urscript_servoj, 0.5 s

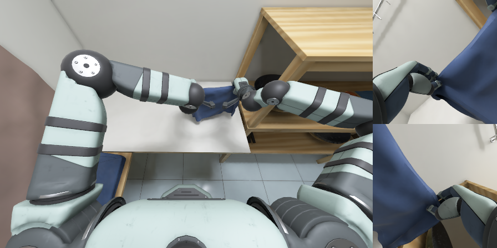R joints 112 54 70 119 51 51 -43, 585 -235 208, 48 -15 -86, 88 5 48, 2, tips 15 35 103, 17 52 106, 1 48 105, -11 42 102. L joints 119 0 66 101 72 42 15, 573 -30 211, 49 -6 -87, -87 -3 -49, 0, tips 14 -38 102, 18 -50 106, 3 -48 105, -11 -44 103. Torso joints 647. Base. Head 0 57. Camera 125 -2 627, 54 0 -84, 0 -100 0
servoj([1.9476, 0.9342, 1.2278, 2.0725, 0.8979, 0.8912, -0.7500]) # right
rq_move(248) # right
set_thumb([0.015, 0.035, 0.103]) # right
set_index([0.017, 0.052, 0.106]) # right
set_middle([0.001, 0.048, 0.105]) # right
set_ring([-0.011, 0.042, 0.102]) # right
servoj([2.0697, -0.0005, 1.1440, 1.7557, 1.2490, 0.7304, 0.2596]) # left
rq_move(255) # left
set_thumb([0.014, -0.038, 0.102]) # left
set_index([0.018, -0.050, 0.106]) # left
set_middle([0.003, -0.048, 0.105]) # left
set_ring([-0.011, -0.044, 0.103]) # left
set_torso([0.647])
set_base([0.000, 0.000, 0.0000])
set_head([-0.0006, 0.9997])

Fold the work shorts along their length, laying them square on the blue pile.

servoj([1.9993, 0.9348, 1.2559, 2.1061, 0.9458, 0.9288, -0.7034]) # right
rq_move(255) # right
set_thumb([0.019, 0.070, 0.078]) # right
set_index([0.016, 0.023, 0.092]) # right
set_middle([0.004, 0.035, 0.098]) # right
set_ring([-0.010, 0.042, 0.102]) # right
servoj([2.1827, -0.0178, 1.1029, 1.8005, 1.2445, 0.7152, 0.3268]) # left
set_thumb([0.019, -0.072, 0.079]) # left
set_index([0.016, -0.024, 0.093]) # left
set_middle([0.004, -0.035, 0.098]) # left
set_ring([-0.010, -0.042, 0.102]) # left
set_head([0.0021, 0.9996])
